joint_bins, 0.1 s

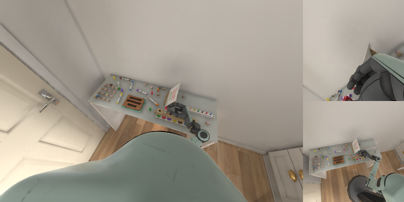R joints 43 -3 103 88 -90 9, 492 -32 118, 11 99 -5, 99 -12 0, 22, tips 19 36 149, 30 76 150, 8 76 150, -13 48 79. Torso joints 628. Base. Head 13 55. Camera 100 17 747, 55 13 -82, 23 -97 0

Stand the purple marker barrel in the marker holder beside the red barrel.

128 130 146 115 123 139 48 128 128 128 128 128 128 128 128 128 128 128 128 128 128 128 128 128 128
